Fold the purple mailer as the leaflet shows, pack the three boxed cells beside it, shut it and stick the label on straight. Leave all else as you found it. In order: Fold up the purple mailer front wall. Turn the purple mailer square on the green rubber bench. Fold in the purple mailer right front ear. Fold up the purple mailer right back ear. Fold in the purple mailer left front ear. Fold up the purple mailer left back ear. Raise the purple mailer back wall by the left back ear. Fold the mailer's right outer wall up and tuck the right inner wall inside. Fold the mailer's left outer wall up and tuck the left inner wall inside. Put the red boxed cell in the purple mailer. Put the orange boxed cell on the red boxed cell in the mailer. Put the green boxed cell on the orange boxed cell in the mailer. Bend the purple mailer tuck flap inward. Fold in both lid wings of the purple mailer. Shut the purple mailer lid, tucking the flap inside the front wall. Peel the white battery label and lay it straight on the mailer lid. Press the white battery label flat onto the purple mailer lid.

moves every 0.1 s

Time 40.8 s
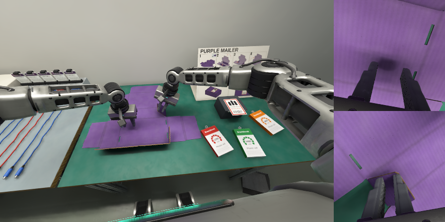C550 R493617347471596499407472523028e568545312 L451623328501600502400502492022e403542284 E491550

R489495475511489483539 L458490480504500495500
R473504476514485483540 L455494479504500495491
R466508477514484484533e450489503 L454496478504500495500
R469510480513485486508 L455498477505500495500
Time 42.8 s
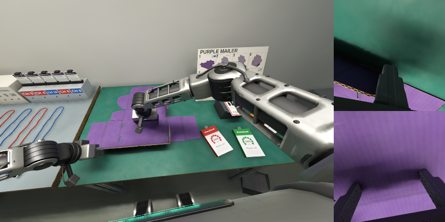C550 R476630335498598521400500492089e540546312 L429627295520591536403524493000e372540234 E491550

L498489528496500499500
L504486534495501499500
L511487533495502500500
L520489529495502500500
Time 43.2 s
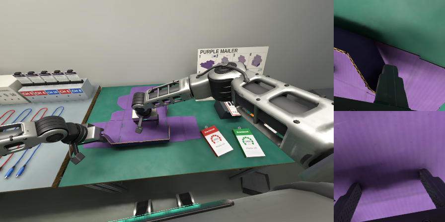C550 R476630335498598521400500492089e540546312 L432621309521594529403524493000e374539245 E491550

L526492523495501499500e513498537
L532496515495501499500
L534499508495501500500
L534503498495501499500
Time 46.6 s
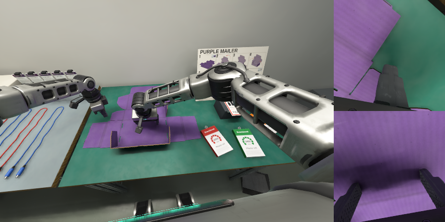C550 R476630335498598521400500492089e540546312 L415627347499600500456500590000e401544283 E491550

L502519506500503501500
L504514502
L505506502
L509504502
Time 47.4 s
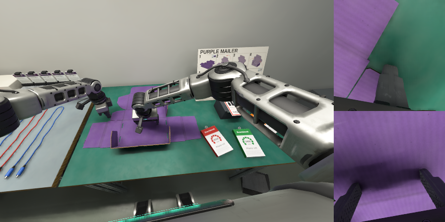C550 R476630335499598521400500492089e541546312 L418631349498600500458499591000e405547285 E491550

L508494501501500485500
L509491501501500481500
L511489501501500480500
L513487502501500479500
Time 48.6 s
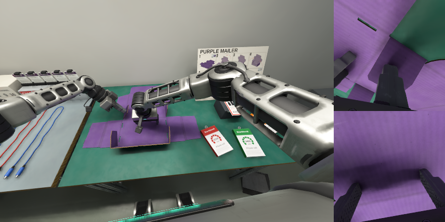C550 R475630335498598521400500492089e540546312 L445621349551586504463518591000e401552281 E491550

L517516503500500504500
L509514502500500504500
L505512501
L502508501499500501500
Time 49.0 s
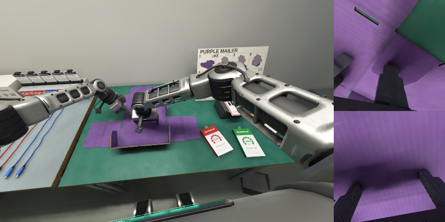C550 R475630335498598521400500492089e540546312 L451626350547588504463516591000e406553283 E491550

hold
hold
L499502501500500500500
hold
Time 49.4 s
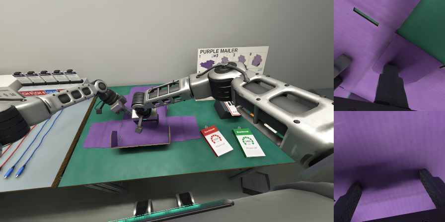C550 R475630335498598521400500492089e540546312 L451627350546589504462515591000e406553283 E491550

L494493502499500503500
L483478502499500508500
L476469503499501512510
L475471504499502515500
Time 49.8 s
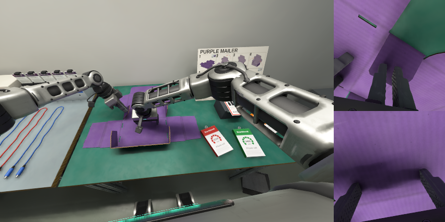C550 R476630335498598521400500492089e540546313 L444617350534594503462511592010e403547284 E491550

L481478504499506515532e502475507
L487486502500510514500e505480508
L492492500501513513539e506486508
L495496499501515513500
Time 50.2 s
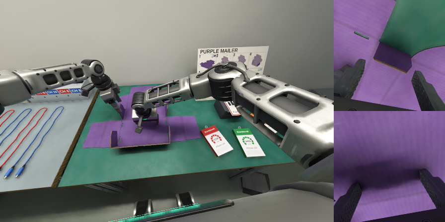C550 R475630335498598521400500492089e540546312 L439611350516599501472504596072e404538286 E491550

L497498499500515512535
L497501499500513510500
L497509499500510507500
L498519500500505504500
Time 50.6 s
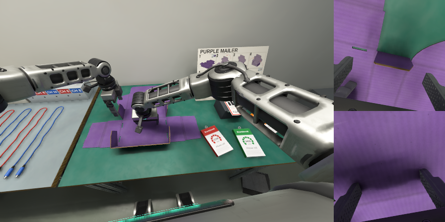C550 R475630335498598521400500492089e540546312 L438612349500600500492500600107e406536288 E491550

L499527501
L500529501
L500523498
L501510493
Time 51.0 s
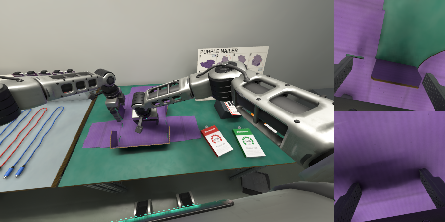C550 R475630335498598521400500492089e540545312 L438622348499600500492500600107e408541288 E491550

L500499490499500500500
L500491489498500500500e491489496
L500488487496500500500
L501486484494500499500
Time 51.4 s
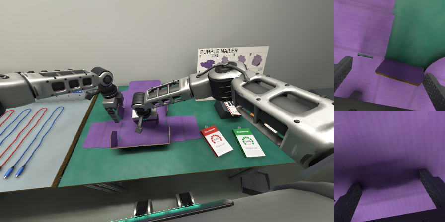C550 R475630335498598521400500492089e540545312 L438616344499600499492501600108e405538286 E491550

L501486481492500499500
L501488477489500499500
L502490475488500499500
L502493473489500499500
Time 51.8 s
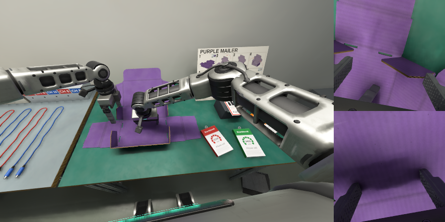C550 R475630335498598521400500492089e540546312 L439609336500599489492511599108e402534285 E491550

L502498472490500499500
L501503471491500499500
L501507472e492499494
L501512472
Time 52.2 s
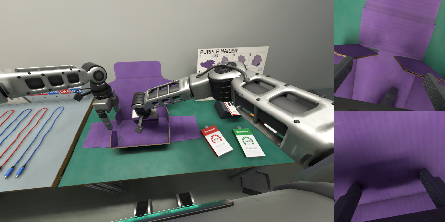C550 R475630336498598521400500492089e540546313 L440608326501599484492517598107e397533282 E491550

L501515478498500500500
L500516487503500500500
L499516496505500500478
L498516502505500500500
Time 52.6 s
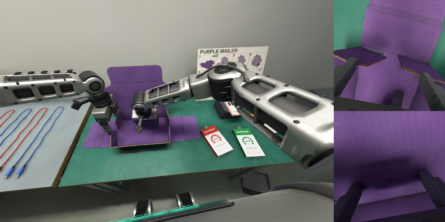C550 R475630336498598521400500492089e540546313 L440610322500600493492507599084e392533277 E491550

L498515504504500501468
L499516503504501501500
L499514503503501500490
L498516502502500500500
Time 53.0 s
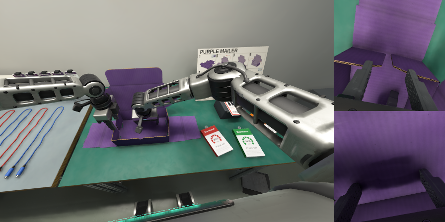C550 R475630336498598521400500492089e540546313 L440612324499600501492499600051e392533277 E491550

L498515501502500500492
L498516501502500500500
L498514501
hold
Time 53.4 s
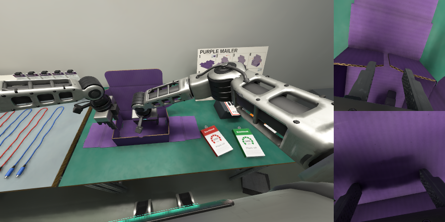C549 R475630336498598521400500492089e540546313 L440613325499600505492495600041e391534276 E491550

hold
R504495497498500500482e506491503
R508474495496500499464e515478506
R509455497496500500500e517471508
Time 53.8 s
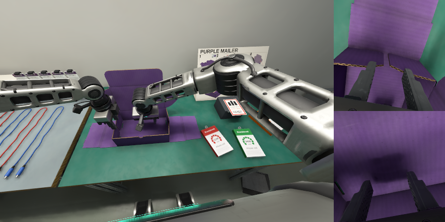C550 R478622334499598518400500492053e543541314 L440613324499600505492495600041e391533275 E491550

R510452495496500500483e519470506 Le503504503
R515458495496501499500 L498514500498500500500
R522467497495502499487
R534481497494505500500
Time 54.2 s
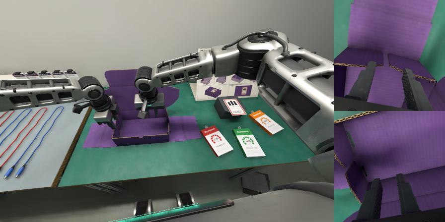C550 R486605331499599512400500494023e553530316 L440612324499600506492494600041e391533276 E491550

R543492498494507500487
R548498499493507500500e544495496 Le502505502
R549501499493507500490e543497493
R548506500495507499500e542500490
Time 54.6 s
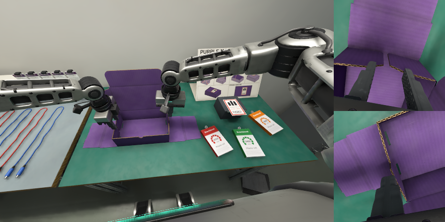C550 R507605330500600503400499505000e572529314 L440613324499600506492494600041e391533276 E491550

R547511501496507499500e540503488
R545516503497507499500e535505487
R543521505498507499500e533506486
R542525506499506499500e528510486
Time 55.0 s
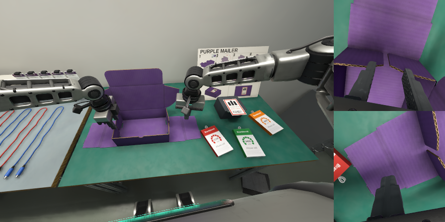C550 R527611331501600500401501515000e588530308 L440612324499600506492494600041e391532276 E491550

R542526507499506499500e527510485
R543527507500506499500e524509485
R540527507500506499500e522508485
R531526506500505499500e512508491
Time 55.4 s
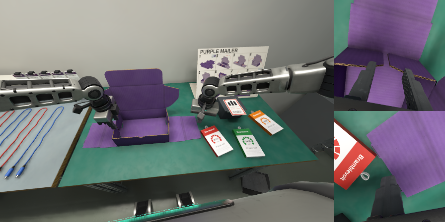C550 R545623333502600500403502524000e598535301 L440613324499600506492494600041e391533276 E491550

R520524505500504499500
R507523502
R498520502
R494513501
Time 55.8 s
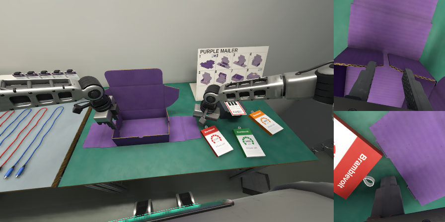C550 R547631333502600500404502526000e598538301 L440613324499600506492494600041e391533276 E491550

R493505501
R490503500
R486503500
R488501500500500502500
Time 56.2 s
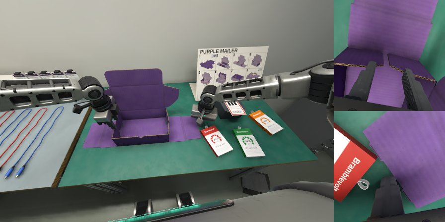C550 R545631334503600500404503527000e596539302 L440613325499600506492494600041e391533276 E491550

R492499500499500504500
R493496500499499510500
R492492500499500515500
R491488500498500519500
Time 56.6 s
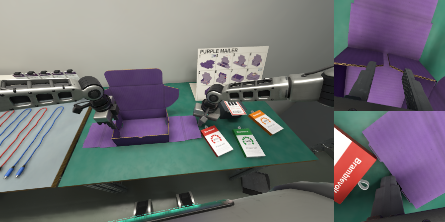C550 R545629333489599499404490527000e601539299 L440613324499600506492494600041e391533276 E491550

R489486501498500520500
R488487502499500518500
R488490502499500516500
R488491502499500515500
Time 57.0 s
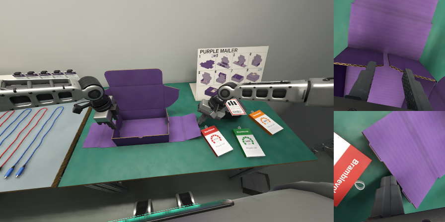C550 R543624333466594496409468527000e608540292 L440613325499600506492494600041e391533276 E491550

R486490501499500515500
R477486499499500518500
R469483496499500519500e504503495
R470489495499500514500
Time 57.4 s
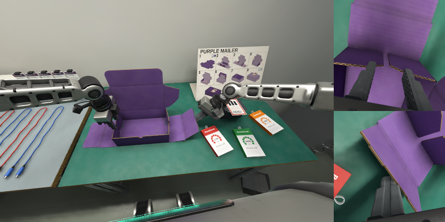C550 R534618331444583496420447528000e611541289 L440612324499600506492494600041e391532276 E491550

R474499496 L498514499
R481511497500500493500
R485519498500499481500
R489522499501499475500
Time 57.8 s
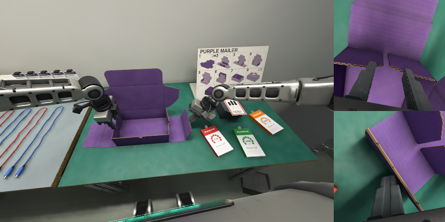C550 R527622330458591495412460527000e605541295 L440612324499600506492494600041e391532276 E491550

R494522500502500472500
R496522501503500471500
R497520503503500472500e452496528
R496512505502501482500
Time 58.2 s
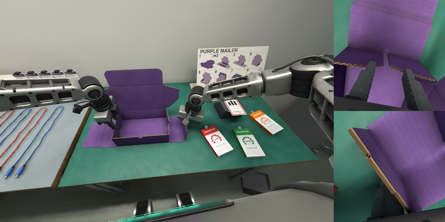C550 R526631330496600499403496526000e588539307 L440613324499600506492494600041e391533276 E491550

R494504507
R495496506
R495489505500500502500
R494484503500500506500
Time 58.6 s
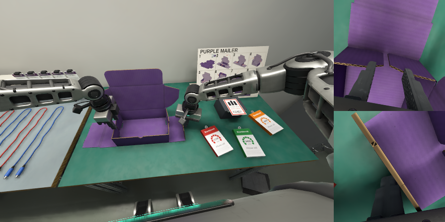C550 R525628331496600499403496526000e585538309 L440613324499600506492494600041e391533276 E491550

R492484503499500511500
R489485503499500515500
R486486502499501518500
R483487502499501519500
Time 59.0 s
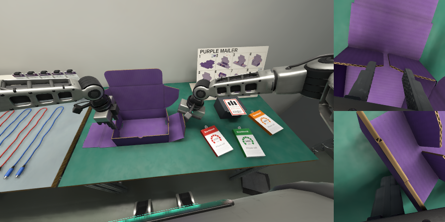C550 R522622331478597498406479526000e593538305 L440613324499600506492494600041e391533276 E491550

R480490501498500520500
R478493501498500520500
R477497501499500520500e507511493
R477502501499500519500e505515493
